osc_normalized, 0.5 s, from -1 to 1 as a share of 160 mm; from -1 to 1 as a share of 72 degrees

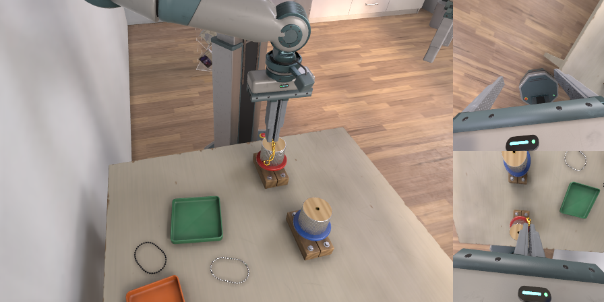R 400 -475 187, 0 0 -100, -59 -81 0, 4. L 566 68 275, 0 0 -100, 0 -100 0, 128. Base. Camera 695 -947 665, -49 52 -70, 72 69 1

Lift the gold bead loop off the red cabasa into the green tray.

[-0.141, -0.514, -0.124, 0.002, 0.002, -0.492, 0.92, 0.000, 0.000, 0.000, 0.000, 0.000, 0.000, -1.00, 0.000, 0.000, 0.000]
